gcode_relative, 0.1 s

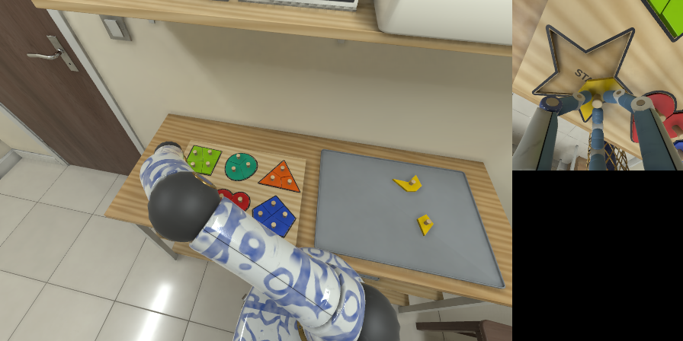R 337 462 799, -1 0 -100, 14 -99 0, 21, tips 0 -19 146, 16 9 146, -16 9 146. Base. Camera 11 166 1526, 56 11 -82, 20 -98 0

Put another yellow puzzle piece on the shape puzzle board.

G91 G1 X0.7 Y-8.7 Z8.7 A0.0 B0.0 C-0.2 S26.4
